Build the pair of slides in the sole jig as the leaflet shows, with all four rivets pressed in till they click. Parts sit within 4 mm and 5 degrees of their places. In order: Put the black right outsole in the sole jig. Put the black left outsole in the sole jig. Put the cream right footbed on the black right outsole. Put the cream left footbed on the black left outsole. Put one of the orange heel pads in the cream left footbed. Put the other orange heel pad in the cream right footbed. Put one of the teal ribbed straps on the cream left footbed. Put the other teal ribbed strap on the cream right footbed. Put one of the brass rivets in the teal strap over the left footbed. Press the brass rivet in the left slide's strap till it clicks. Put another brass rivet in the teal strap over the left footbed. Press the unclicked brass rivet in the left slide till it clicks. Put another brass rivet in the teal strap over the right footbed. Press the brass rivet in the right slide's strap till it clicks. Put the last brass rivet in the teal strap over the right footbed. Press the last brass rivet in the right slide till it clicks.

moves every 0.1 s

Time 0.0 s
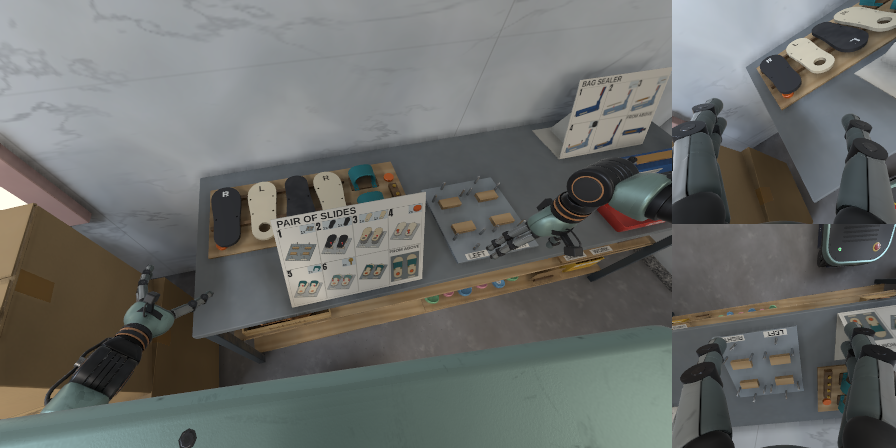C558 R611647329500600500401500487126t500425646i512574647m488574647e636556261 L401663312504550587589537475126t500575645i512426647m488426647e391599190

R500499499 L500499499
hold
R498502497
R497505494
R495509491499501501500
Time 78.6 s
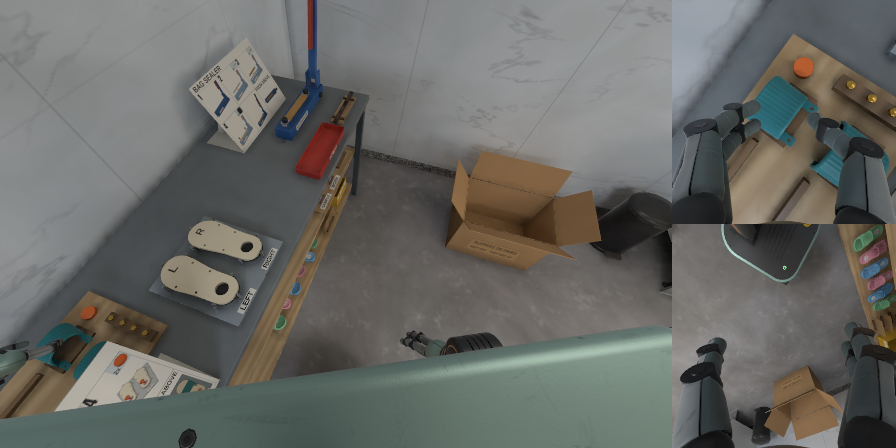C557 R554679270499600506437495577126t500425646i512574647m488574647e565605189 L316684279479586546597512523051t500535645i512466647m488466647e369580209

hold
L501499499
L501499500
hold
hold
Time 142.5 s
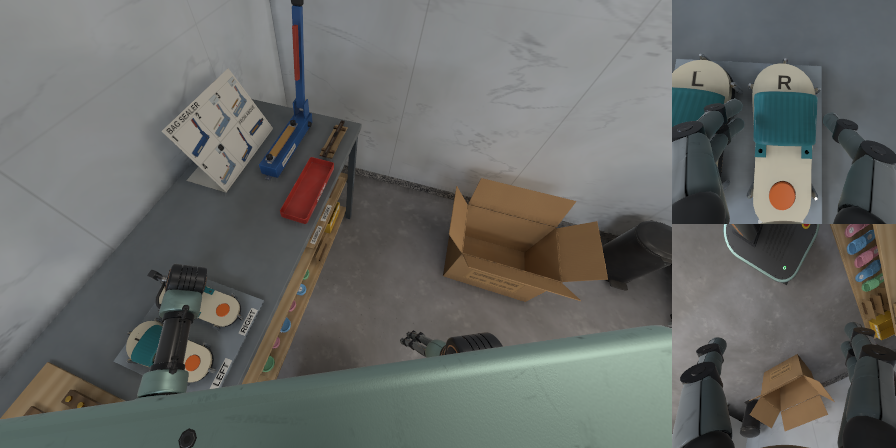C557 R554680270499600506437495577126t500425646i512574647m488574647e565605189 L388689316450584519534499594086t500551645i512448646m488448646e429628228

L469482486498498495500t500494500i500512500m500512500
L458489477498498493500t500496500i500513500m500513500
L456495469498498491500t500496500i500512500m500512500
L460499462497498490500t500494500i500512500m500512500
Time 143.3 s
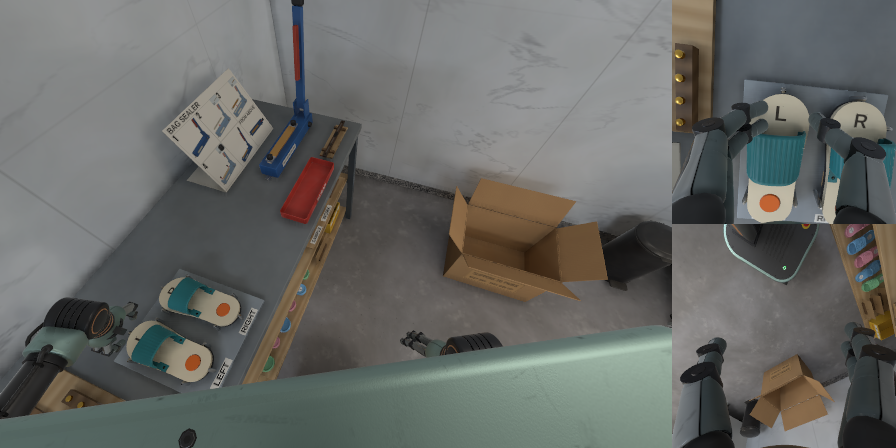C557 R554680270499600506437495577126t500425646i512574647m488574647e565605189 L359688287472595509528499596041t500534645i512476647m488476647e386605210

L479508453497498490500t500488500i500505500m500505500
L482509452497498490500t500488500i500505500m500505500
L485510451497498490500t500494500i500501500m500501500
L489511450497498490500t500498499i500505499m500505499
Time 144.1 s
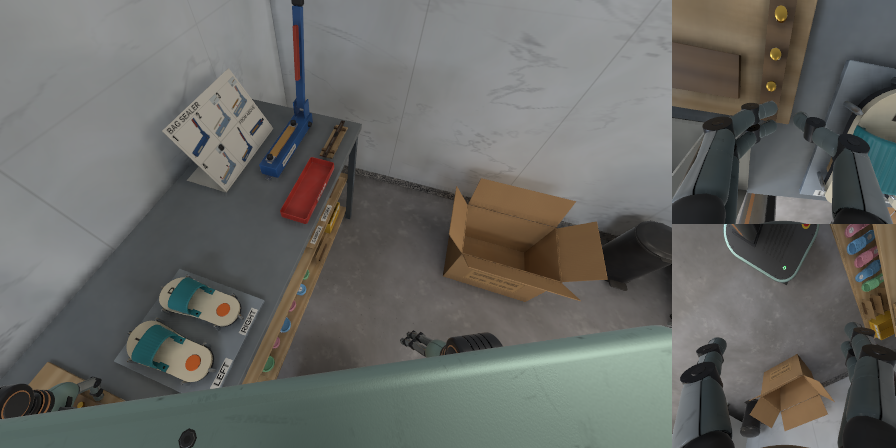C557 R554679270499600506437495577126t500425646i512574647m488574647e566605189 L354698247497600501522500598015t500518644i512486645m488485645e371577201

L510508480499499496500t500497500i500503500m500503500
L506507490t500501501i500497501m500498501
L503507498t500498500i500501499m500501499
L502506501499500500500t500500501i500497500m500497500
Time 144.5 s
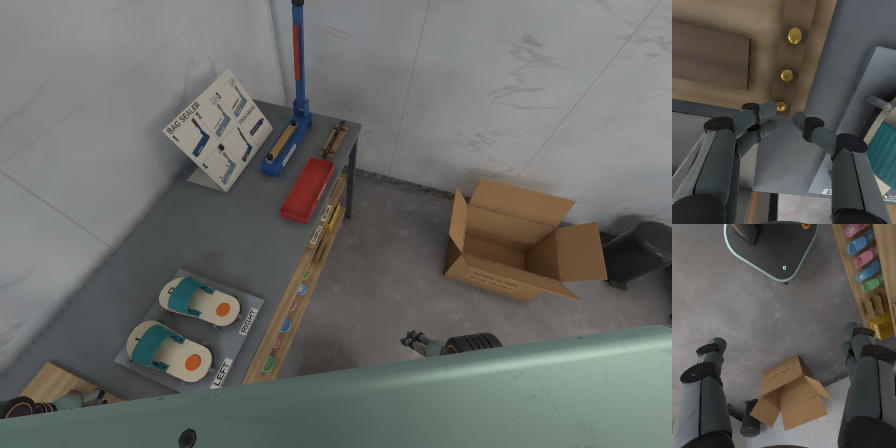C557 R554679270499600506437495577126t500425646i512574647m488574647e565605189 L355702243500600500521500598015t500518645i512485646m488485646e373579198

hold
Li500498501m500498501
L501499500
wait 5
L502499501
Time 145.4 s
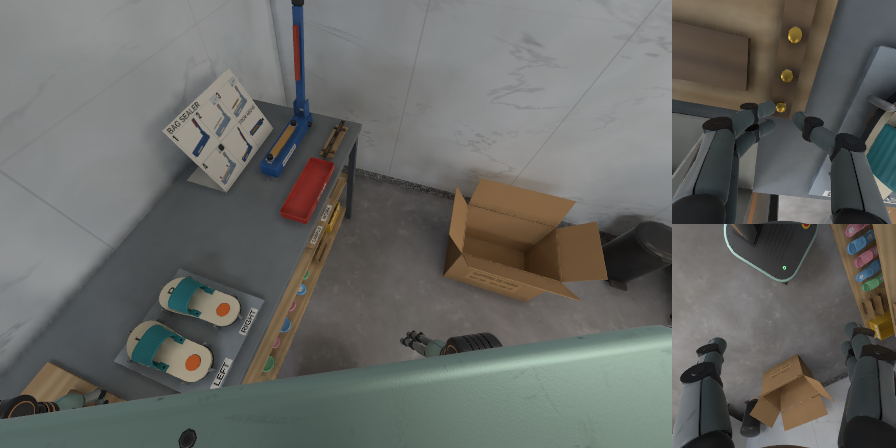C557 R554679270499600506437495577126t500425646i512574647m488574647e565605189 L356702243500600500521500598018t500518645i512483647m488483647e374581198

hold
hold
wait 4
L500506500
L499514499
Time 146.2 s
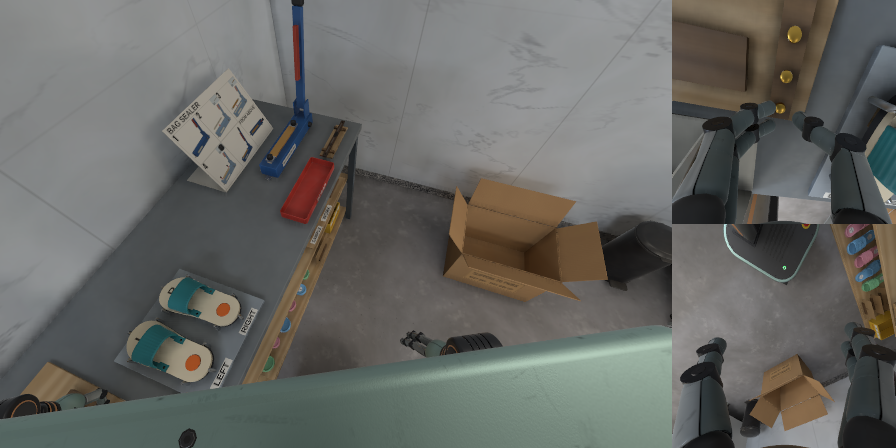C557 R554679270499600506437495577126t500425646i512574647m488574647e565605189 L356704243500600499521500598018t500518645i512483647m488483647e375583198

L500515499
L501511499
L501505500
hold
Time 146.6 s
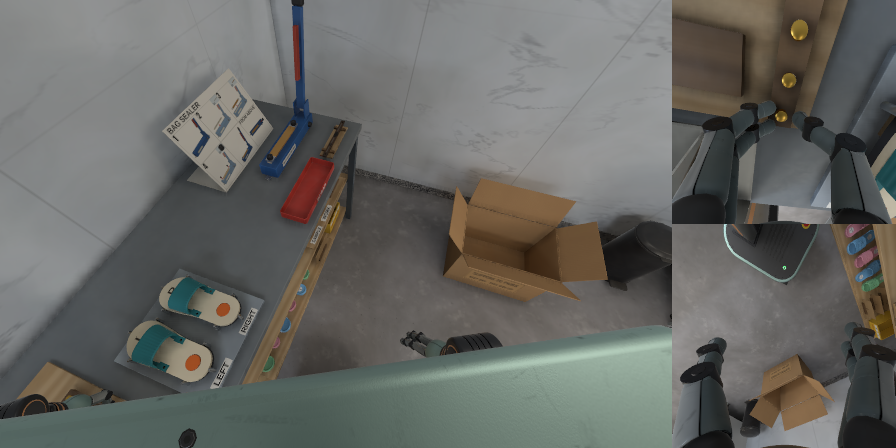C557 R554679270499600506437495577126t500425646i512574647m488574647e565605189 L355708243500600499521501598018t500518645i512483647m488483647e379590197

hold
Lt500496500i500504500m500504500
Lt500495500i500505500m500505500
Lt500495500i500505500m500505500
Lt500495500i500505500m500505500
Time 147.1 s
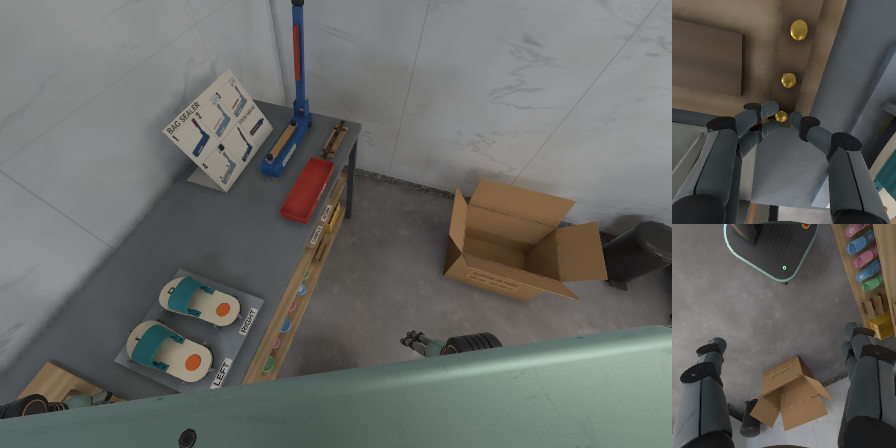C557 R554680270499600506437495577126t500425646i512574647m488574647e565605189 L355708243500600499521501598010t500513645i512487647m488487647e379590197

Lt500495500i500505500m500505500
Lt500497500i500503500m500505500
Lt500501500i500500499m500505500
Lt500498499i500503499m500501499
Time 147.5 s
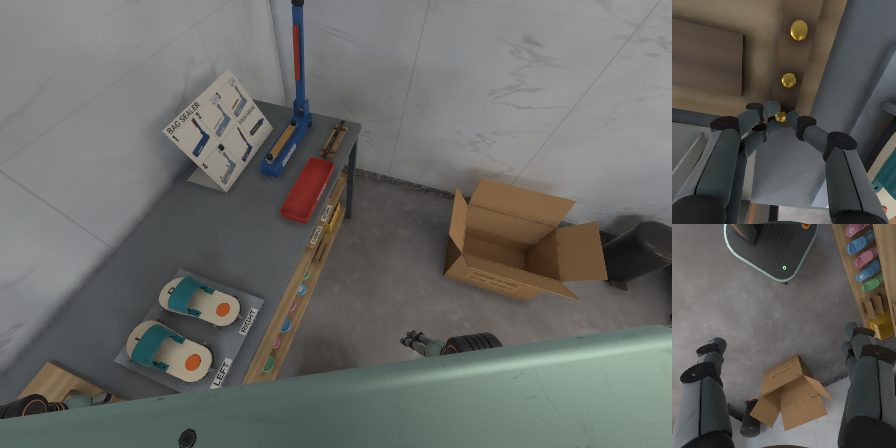C557 R554680270499600506437495577126t500425646i512574647m488574647e565605189 L355708243500600499521501598005t500511646i512488647m488492647e379589197

Lt500494497i500505498m500502498
Lt500490496i500507498m500503498
Lt500490496i500508497m500505498
hold
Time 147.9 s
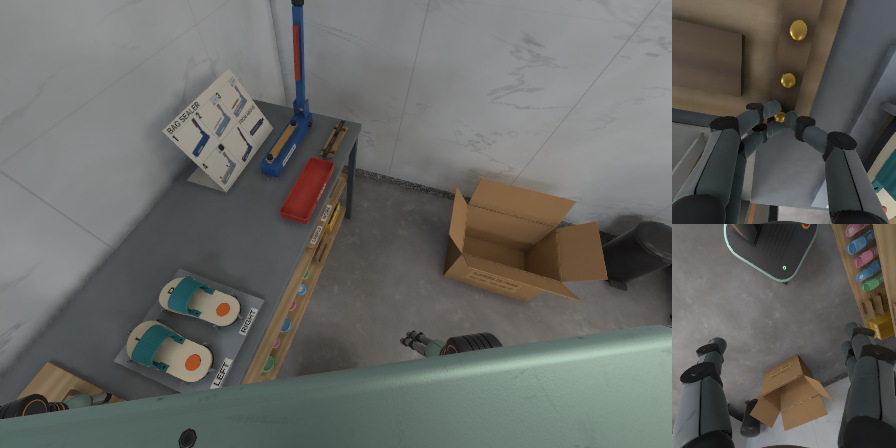C557 R554679270499600506437495577126t500425646i512574647m488574647e565605189 L355708243500600499521501598001t500509645i512488647m488492646e379590197

Li500509497m500505498
Lt500493497
hold
L501498500
L501492500
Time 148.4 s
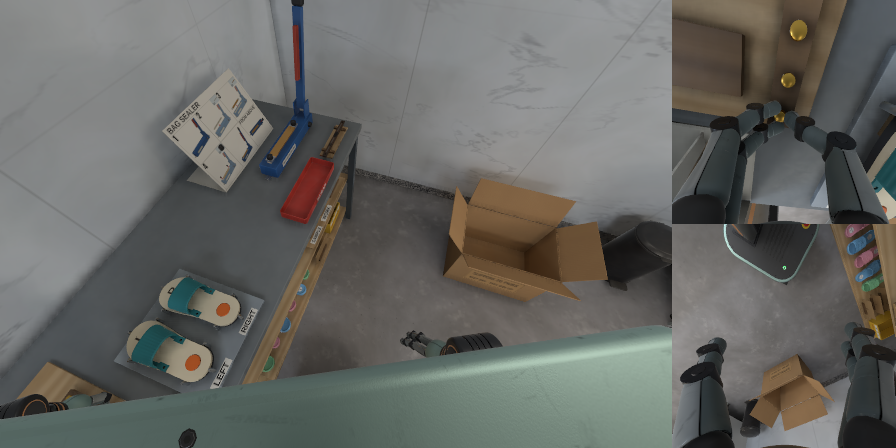C557 R554679270499600506437495577126t500425646i512574647m488574647e565605189 L355708243500600500521501598001t500509645i512489647m488493646e379589197

L500485501
L500481504
L501480508
L500480521500501499500
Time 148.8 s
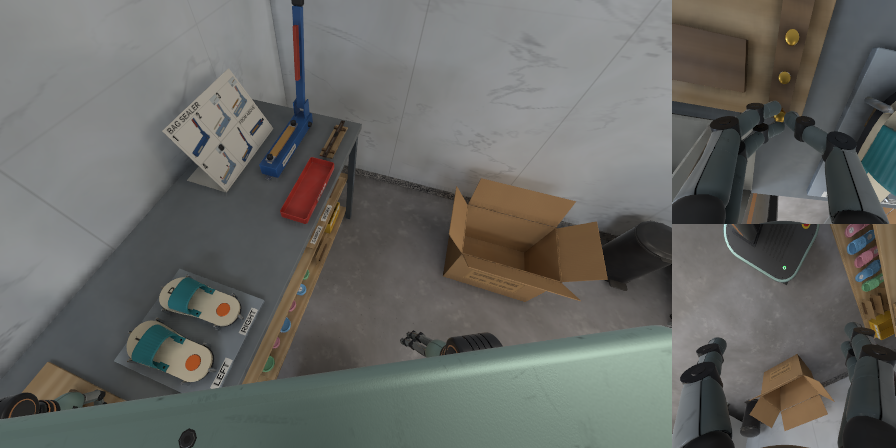C557 R554679270499600506437495577126t500425646i512574647m488574647e565605189 L355701245500600500521500598000t500509645i512489647m488494645e373581199

L499481532500502499500
L499488534500502500500
L499496528500502500500
L500500515
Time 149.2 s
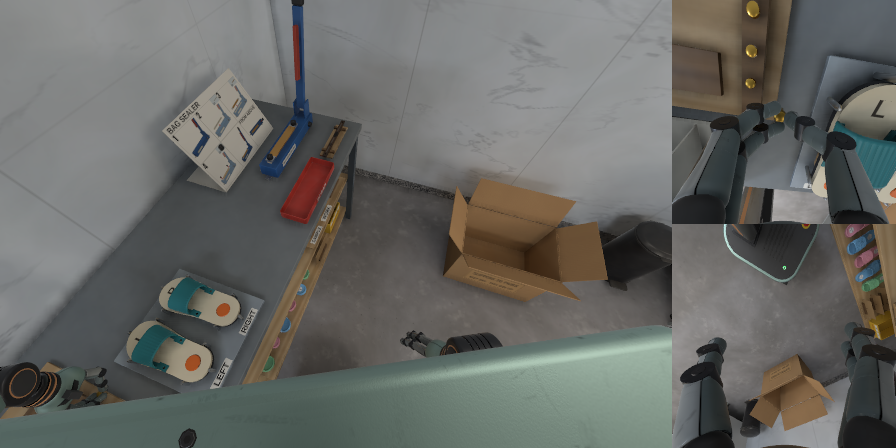C558 R554679270499600506437495577126t500425646i512574647m488574647e565605189 L354697257501600500524500597000t500509645i512489647m488494645e372583203

L501499505i500510496m500502499
hold
hold
hold
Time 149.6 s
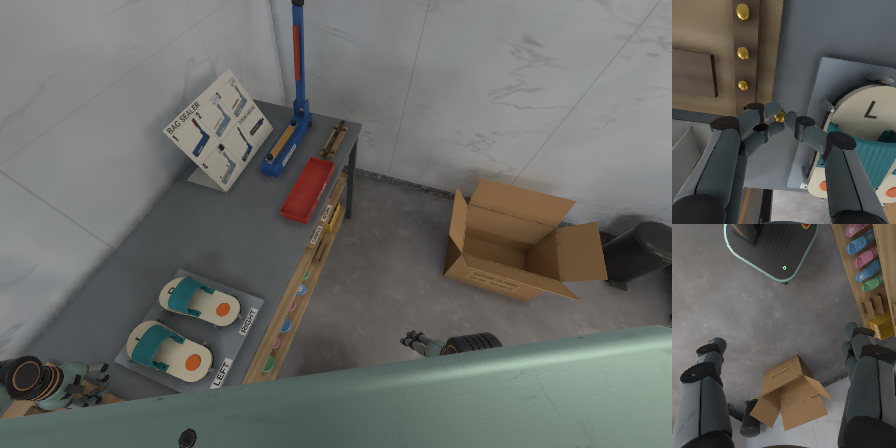C557 R554679270499600506437495577126t500425646i512574647m488574647e565605189 L354697259501600500524500597000t500509645i512489647m488493645e373584204

hold
B497501505
B490503519
B482505534
B477506542
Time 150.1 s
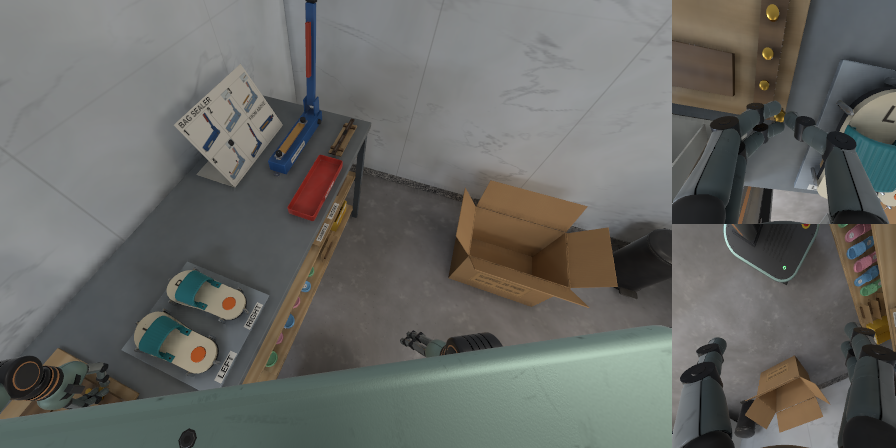C558 R554680269499600506437495577126t500425646i512574647m488574647e565605187 L354696257500600499524501597000t500509645i512489647m488493645e372584201

B479506538
B487504523
hold
hold
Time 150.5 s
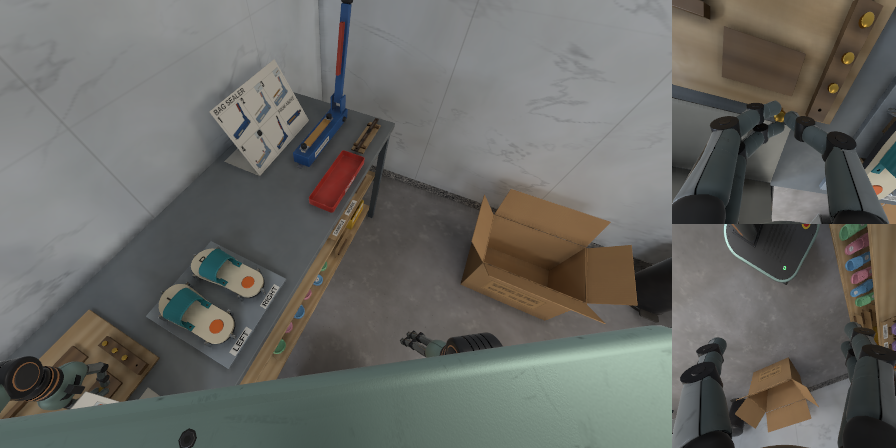C557 R555679271499600507437494577126t500425646i512574647m488574647e567605193 L355697260501600501524499597000t500509645i512489647m488493645e374584207

hold
hold
hold
hold
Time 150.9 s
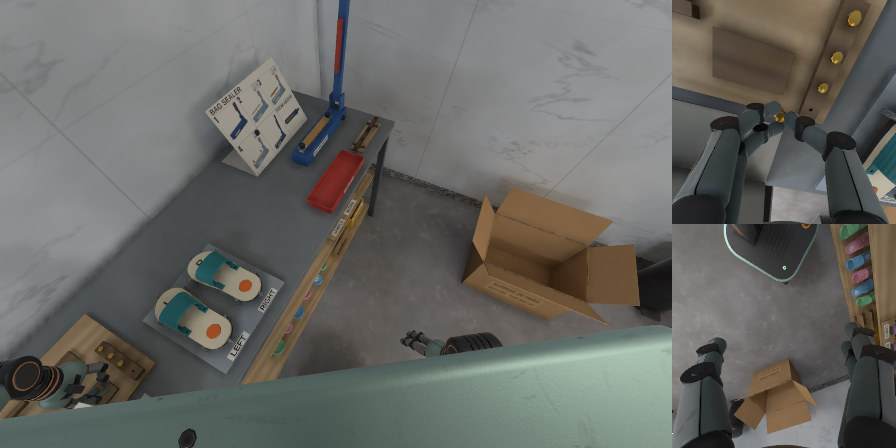C558 R554680269499600506437495577126t500425646i512574647m488574647e565605188 L354696258501600499524501597000t500509645i512489647m488493645e372584202

hold
hold
hold
hold
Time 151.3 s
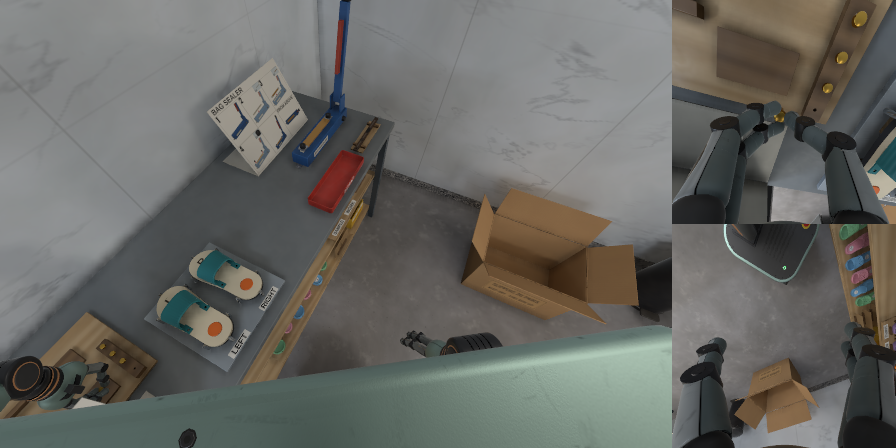C557 R554679270499600506437495577126t500425646i512574647m488574647e566605190 L354697259501600500524500597000t500509645i512489647m488493645e373584204

L508497515
L517495529500501500500
L527492540500502500500
L534489541500502501500
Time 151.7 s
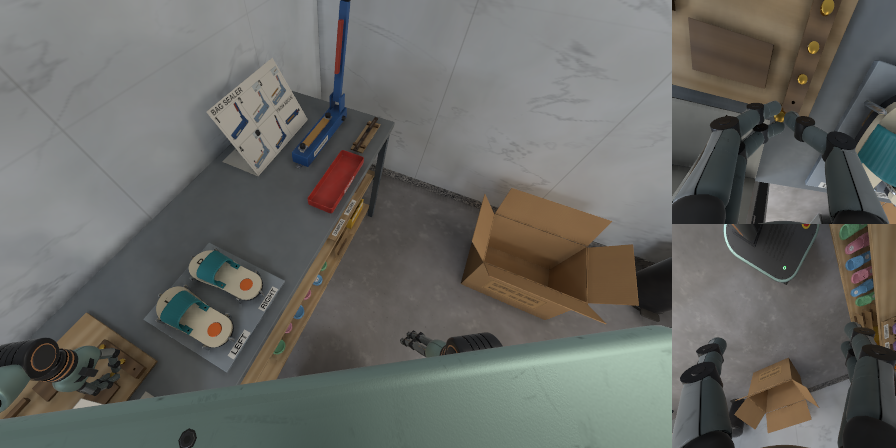C557 R554679270499600506437495577126t500425646i512574647m488574647e565605189 L359695266501600500525500597000t500509645i512489647m488493645e376591206

L541487541500502501500
L544488537500503500500
L547489534i500511495m500501500
L549491530500502500500
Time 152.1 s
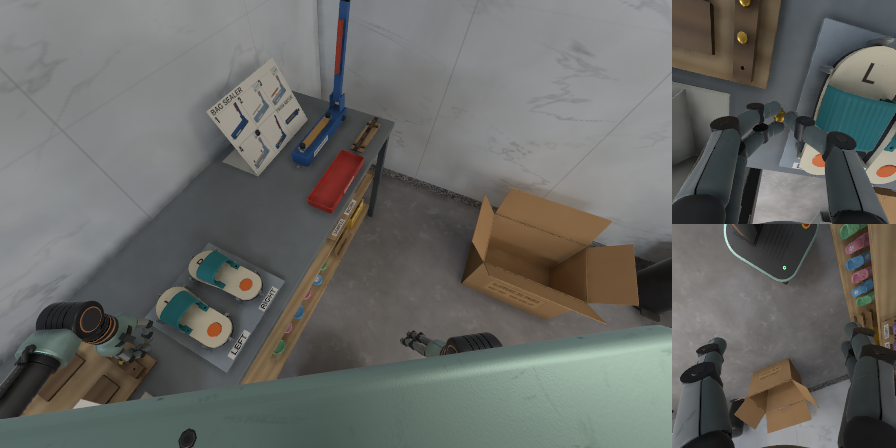C557 R554680270499600506437495577126t500425646i512574647m488574647e565605189 L378690284500600500529500596000t500509645i512489647m488493646e386605210

L549496524500502500500
L549500518500502500500i500508497m500505498
L537504510500502500500
L522506504
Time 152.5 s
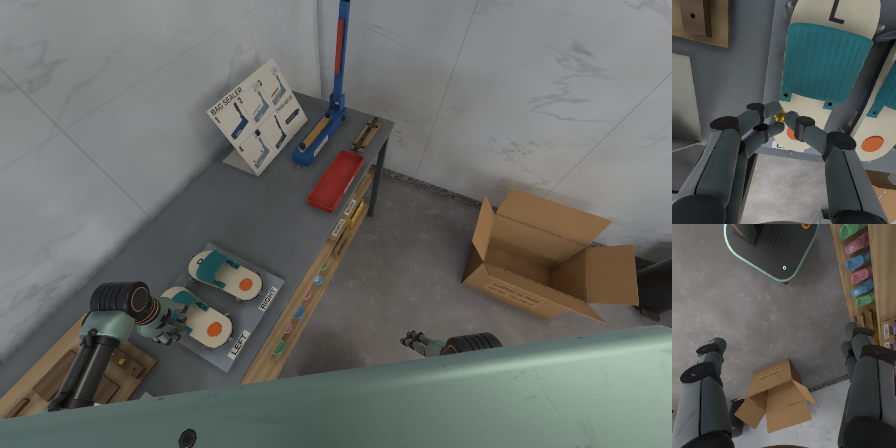C558 R554680270499600506437495577126t500425646i512574647m488574647e565605189 L397690292500600500532500595000t500509645i512489647m488494646e402618215

L509509500
L502509499
hold
L500501500
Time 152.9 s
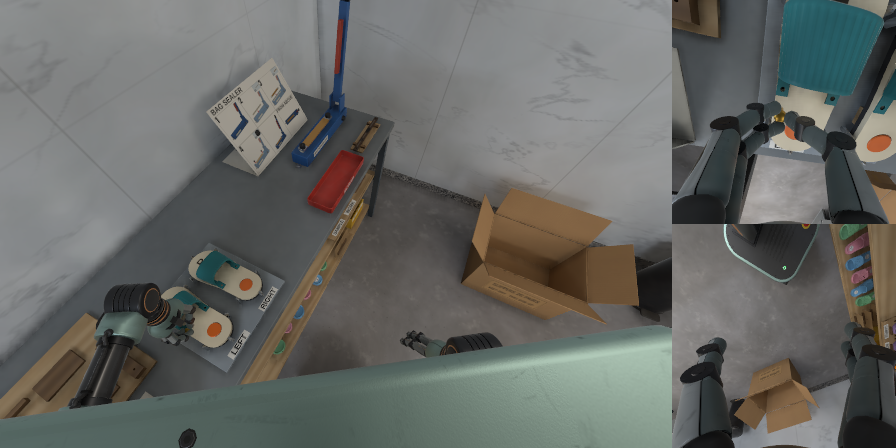C557 R554680270499600506437495577126t500425646i512574647m488574647e565605189 L399693292500600499532500595000t500509645i512489647m488494646e406620215

hold
hold
hold
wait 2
L499500499
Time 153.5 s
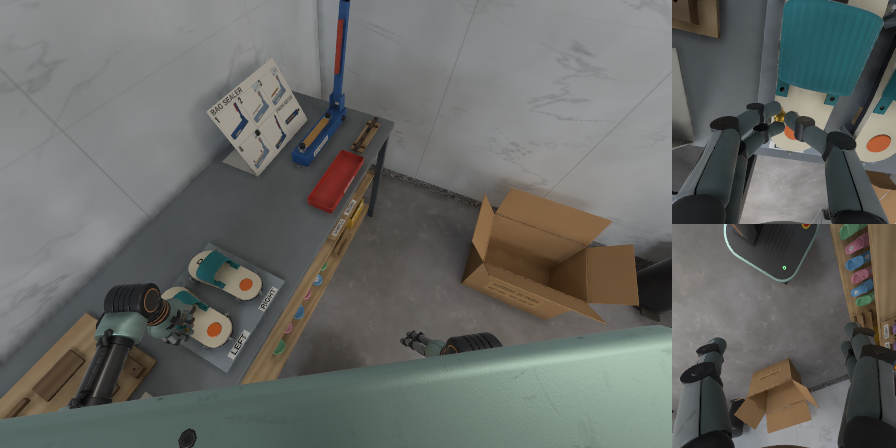C557 R554680270499600506437495577126t500425646i512574647m488574647e565605189 L399693293500600500532500595000t500509645i512489647m488494646e406620215

hold
hold
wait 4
L494502502
L488504504501500501500
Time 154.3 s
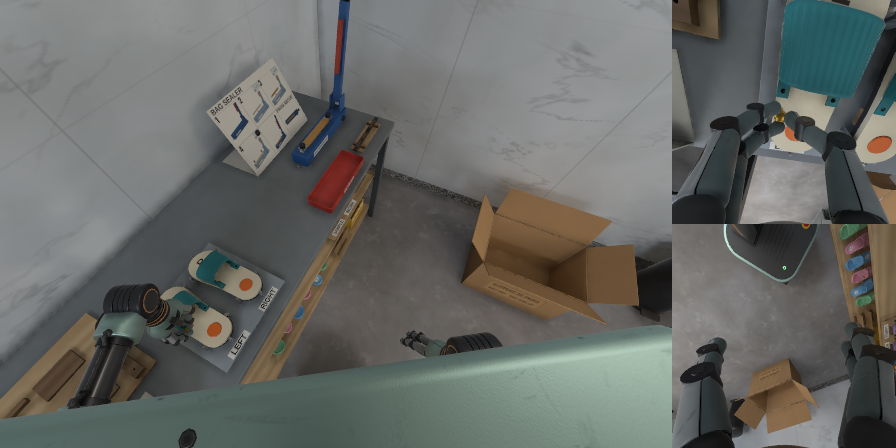C557 R554680270499600506437495577126t500425646i512574647m488574647e565605189 L398694293500600500532500595000t500509645i512489647m488494646e405620216

L488505504
L493505502
L497505501
L500506500
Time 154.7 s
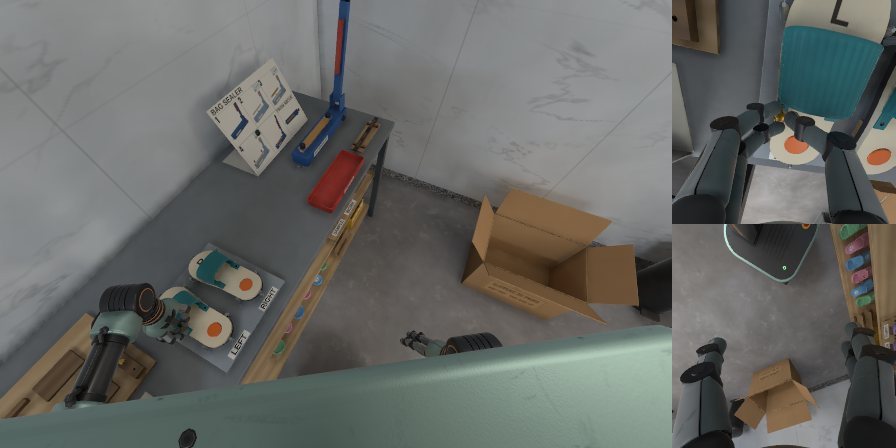C557 R554680270499600506437495577126t500425646i512574647m488574647e565605189 L394696294500600500532500595000t500509645i512489647m488494646e404620217

L501506500
L501507500
L501508500
L502509500
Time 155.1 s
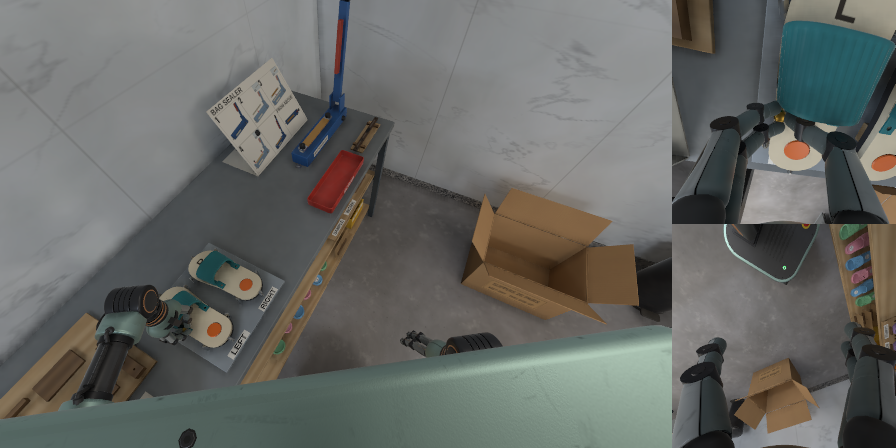C557 R554680270499600506437495577126t500425646i512574647m488574647e565605189 L394700294500600500532500595000t500509645i512489647m488494646e406621218

hold
L501501500
Lt500492497m500503499
hold
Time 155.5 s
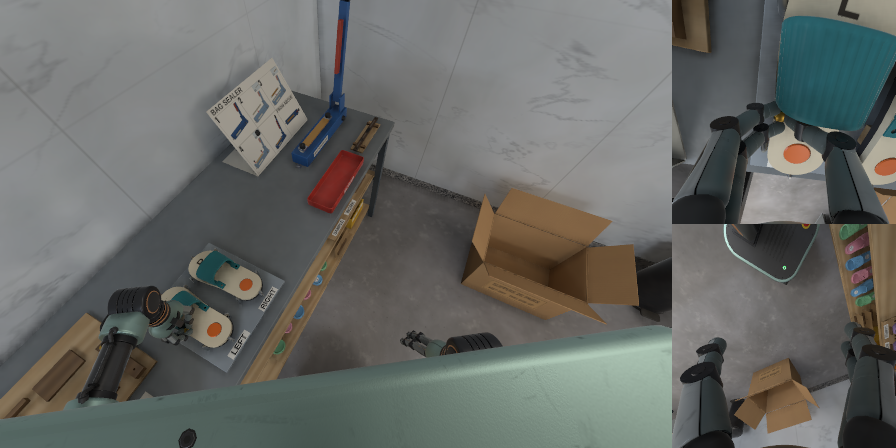C557 R554680270499600506437495577126t500425646i512574647m488574647e565605189 L394701294499600500532500595000t500509645i512489647m488494646e407621218

hold
Lt500496498i500504498m500502499
Lt500500499i500501500m500501500
Lt500502500i500499500m500499500
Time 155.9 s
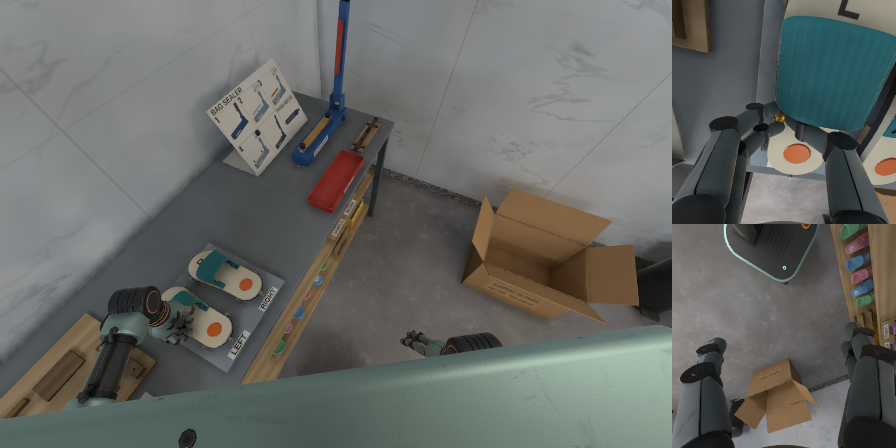C557 R554680270499600506437495577126t500425646i512574647m488574647e565605189 L394701294499600500532500595002t500510645i512488647m488494646e407621218

Lt500503500i500497500m500497500
Lt500503500i500496500m500495500
Lt500506500i500493500m500491500
Li500494500m500489501
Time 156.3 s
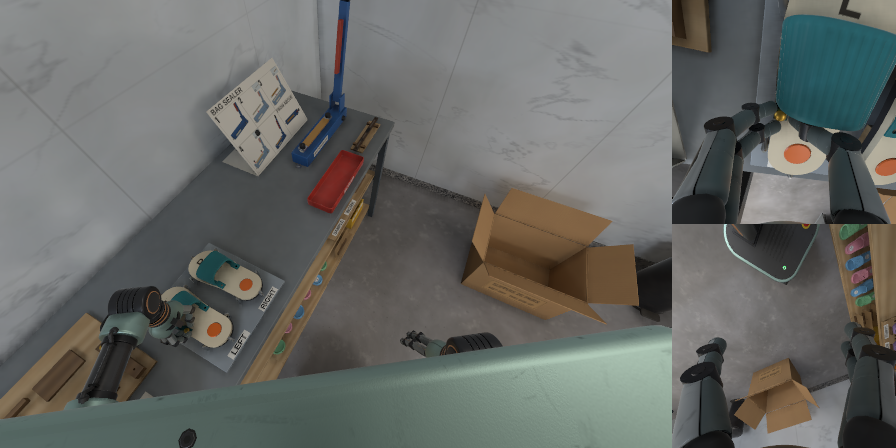C557 R554680270499600506437495577126t500425646i512574647m488574647e565605189 L394701294499600500532500595012t500515645i512483647m488488646e407621218

Lt500504500i500496500
Li500501500m500497501
hold
L500496499
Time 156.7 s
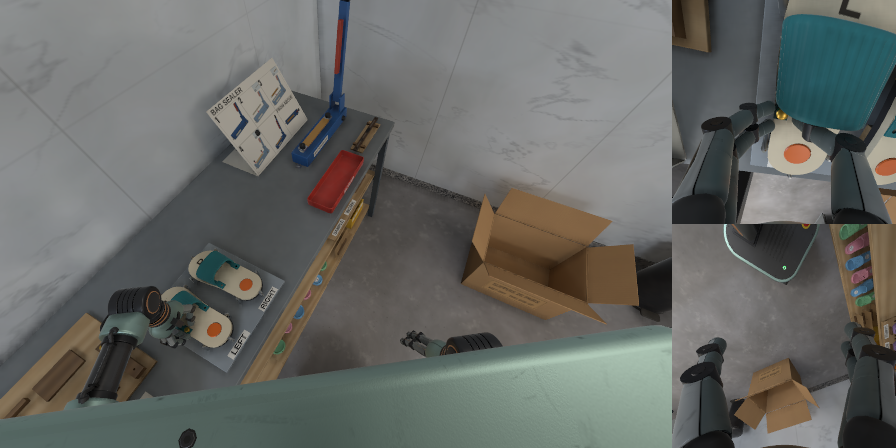C557 R554680270499600506437495577126t500425646i512574647m488574647e565605189 L394701294500600500532500595018t500518645i512482647m488483647e407621218

L499490497
L497489492
L495495487
L495502486
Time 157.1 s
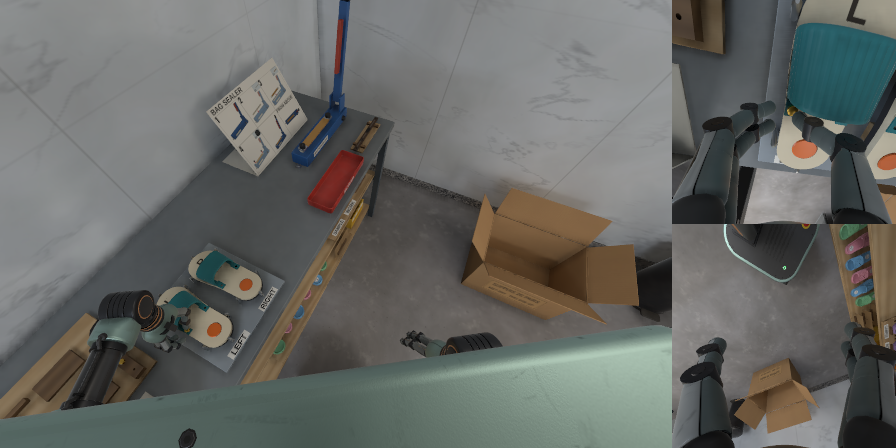C557 R554680270499600506437495577126t500425646i512574647m488574647e565605189 L393698291499600500532500595018t500518645i512483647m488483647e403619215

L497506491
L500508496
L500509497
L499512496t500501501
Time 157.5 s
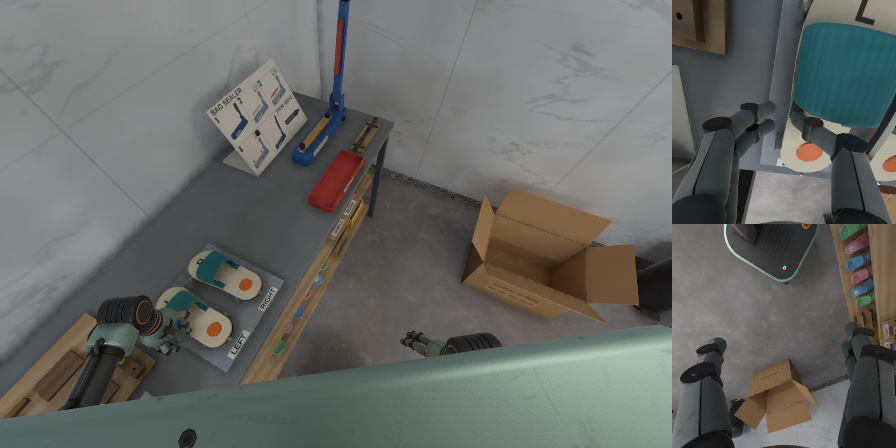C557 R554680270499600506437495577126t500425646i512574647m488574647e564605189 L392700290499600502532498595016t500516644i512483647m488483647e402618214

L499514495t500502502
L499515493
Lt500505504
hold
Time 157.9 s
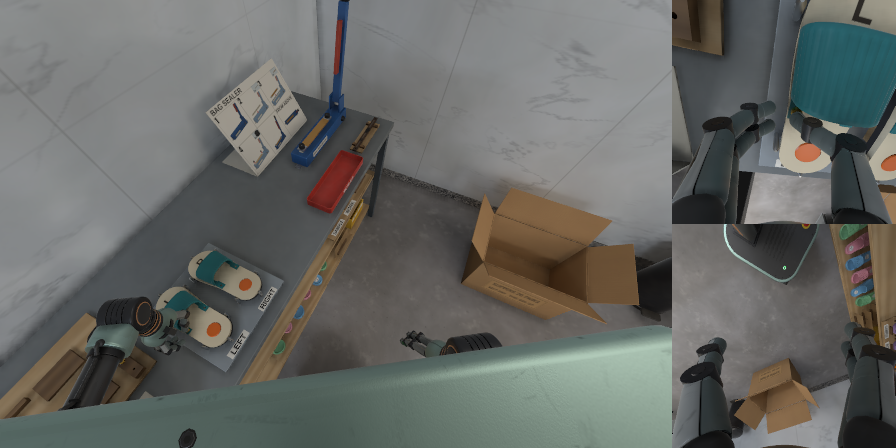C557 R554680270499600506437494577126t500425646i512574647m488574647e564605190 L391700290499600504532497595015t500515643i512483647m488483647e402618214

Lt500506505
L498515493t500507505
Lt500508505
Lt500509505
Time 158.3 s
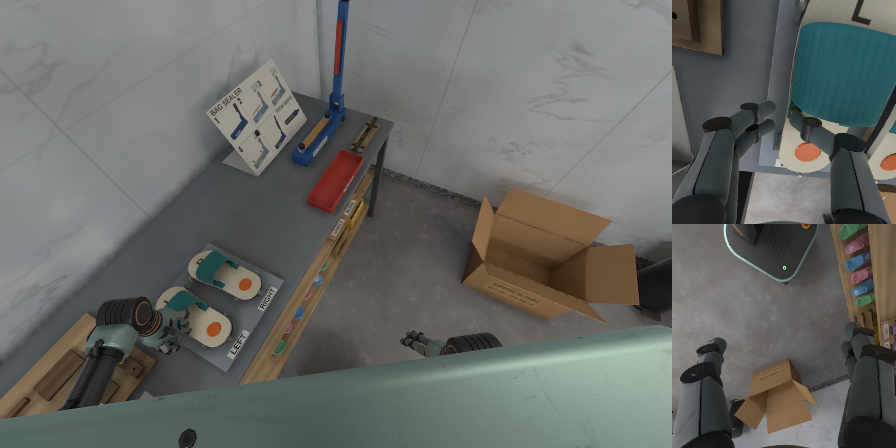C557 R554680270499600506437494577126t500425646i512574647m488574647e564605190 L391700291499600504532496595015t500515644i512483647m488483647e401618214

hold
Lt500510505
L499511494t500510505
L499503496t500511505
L500493495
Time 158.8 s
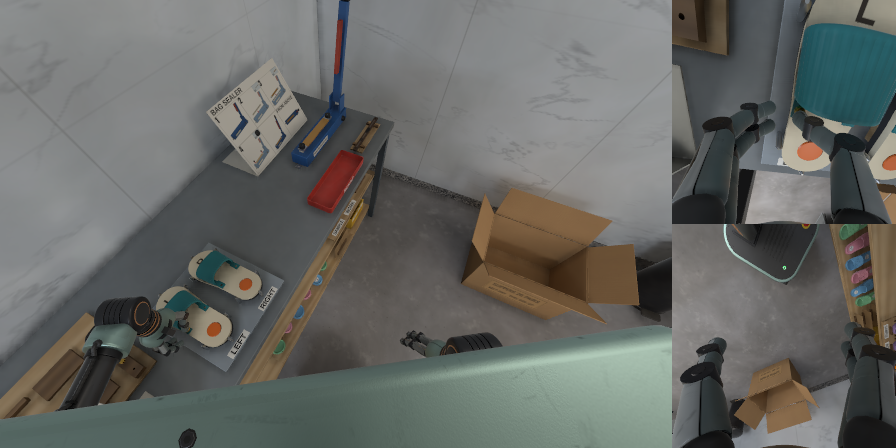C557 R554680270499600506437495577126t500425646i512574647m488574647e565605189 L392699289500600502532498595020t500520647i512483647m488483647e402617213

L500483492t500509503
L491478486t500501500
L475483477t500494497
L461492474499501500500t500493497
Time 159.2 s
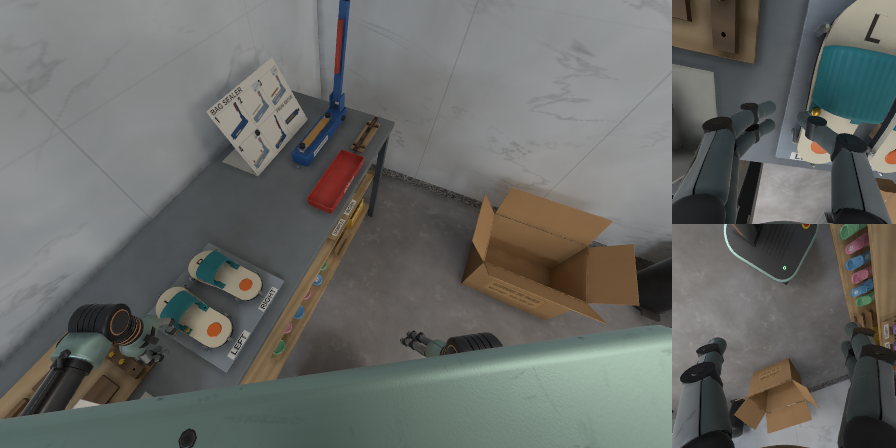C557 R554679270499600506437495577126t500425646i512574647m488574647e565605189 L385692281499600500532500595022t500522647i512483647m488483647e392610207

L454500478
L452505484
L450509488
L454511493
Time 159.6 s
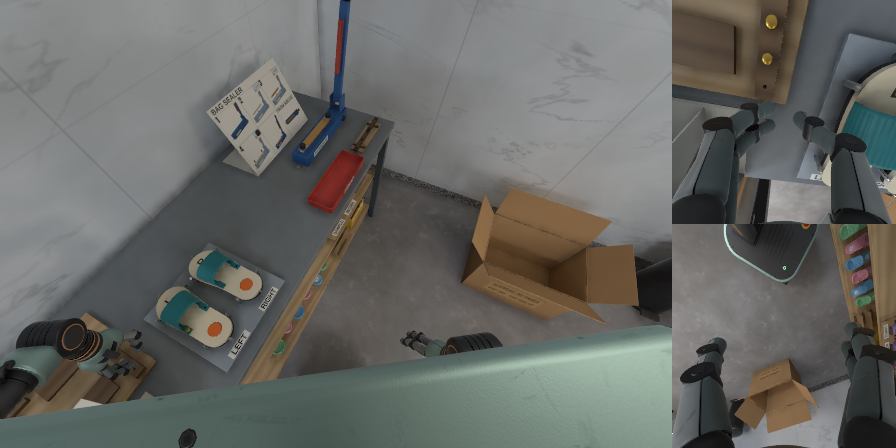C557 R554679270499600506437495577126t500425646i512574647m488574647e566605189 L365695275500600500533500595019t500519646i512483647m488483647e381598207

L457512496
L467510499
L481509500
L492508501
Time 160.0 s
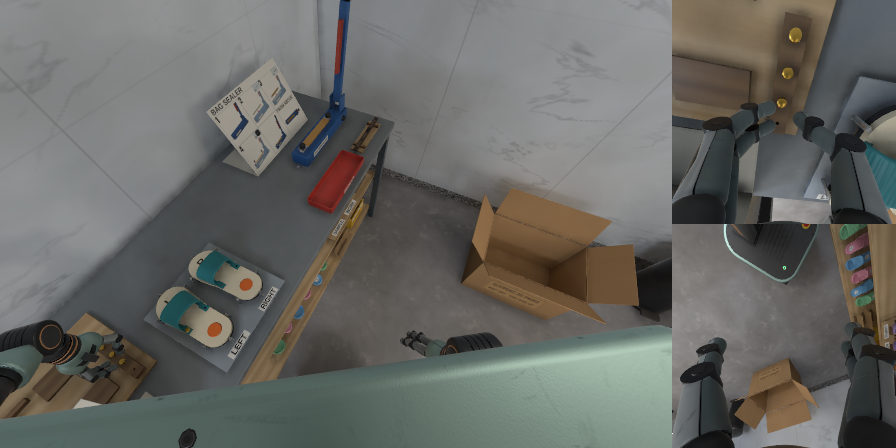C557 R554679270499600506437495577126t500425646i512574647m488574647e566605189 L353700274500600500533500595019t500519646i512483647m488483647e380600212

L499508500
L501505500
hold
hold
hold
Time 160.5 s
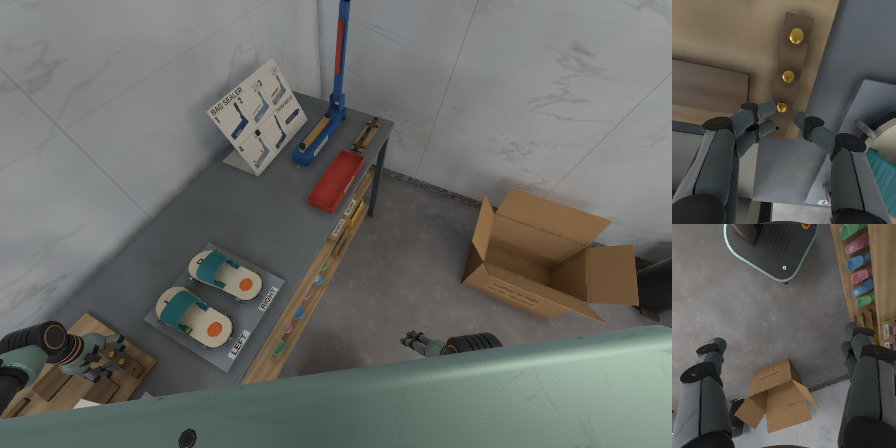C557 R554679270499600506437495577126t500425646i512574647m488574647e565605189 L352702275500600500533500595019t500519646i512483647m488483647e382602214

hold
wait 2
L501508500
L501515500500501500500
L501516501
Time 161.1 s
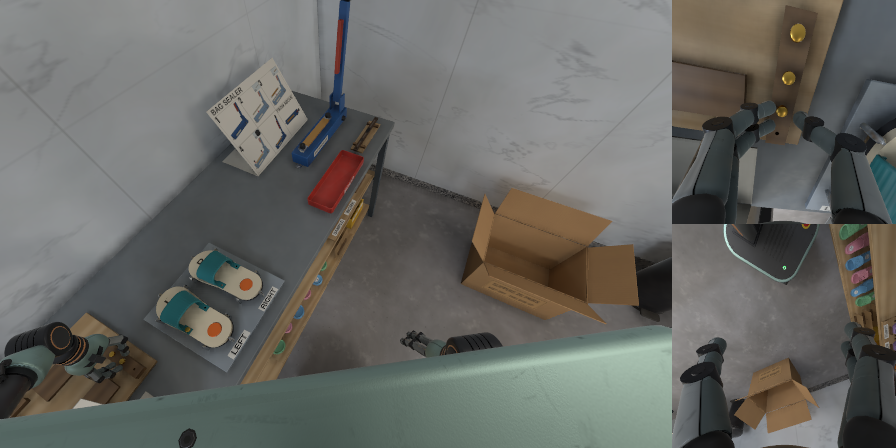C557 R554679270499600506437495577126t500425646i512574647m488574647e565605189 L352706275500600500533500594019t500519646i512483647m488483647e384604215

L500511501500500500500
L501506500
hold
hold
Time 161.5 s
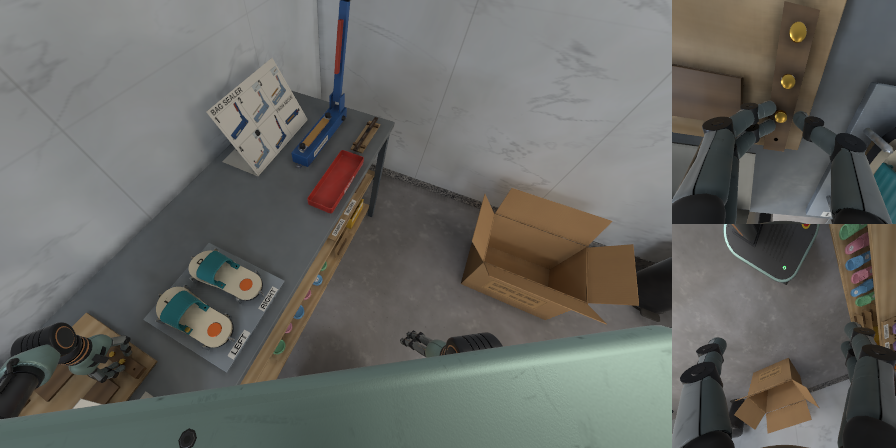C557 R554680270499600506437495577126t500425646i512574647m488574647e565605189 L352708275500600500533500594019t500519646i512483647m488483647e385607217

Lt500495500i500504500m500504500
Lt500494500i500505500m500505500
Lt500494500i500505500m500505500
Lt500494500i500505500m500505500
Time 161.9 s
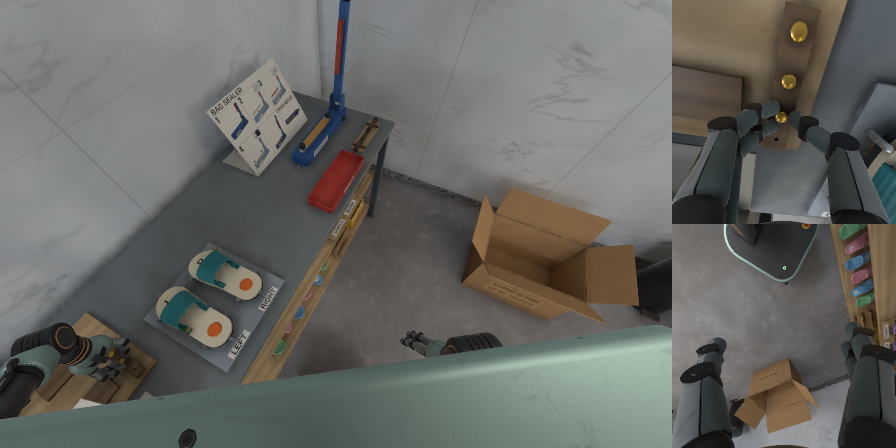C557 R554680270499600506437495577126t500425646i512574647m488574647e565605189 L352708275500600500533500594010t500514646i512487647m488487647e386607217

Lt500494500i500505500m500505500
Lt500494500i500505500m500505500
Lt500498499i500501500m500501500
Lt500495497i500503498m500503498
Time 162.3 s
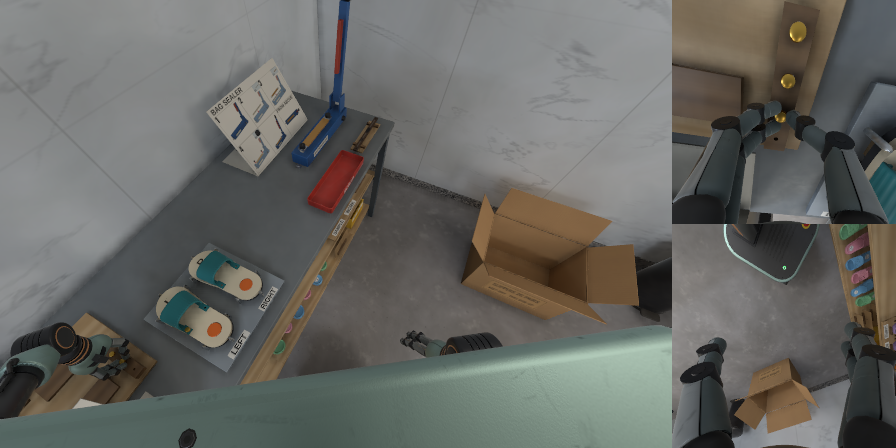C557 R554680270499600506437495577126t500425646i512574647m488574647e565605189 L352708275500600500533500594004t500511647i512489647m488490647e385607217

L501501499t500492495i500506497m500505497
Lt500489495i500507497m500506497
hold
Lt500490496
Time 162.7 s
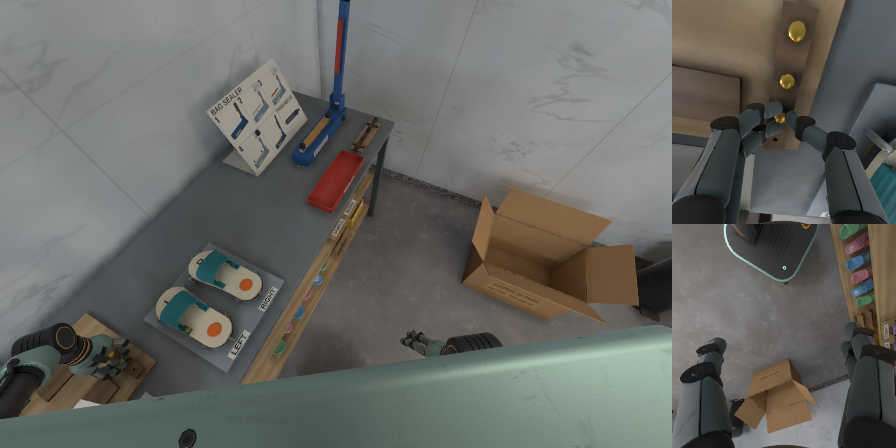C558 R554680270499600506437495577126t500425646i512574647m488574647e565605189 L352708275500600500533500594002t500510646i512490646m488491646e386607217

Lm500504499
hold
hold
L501492499
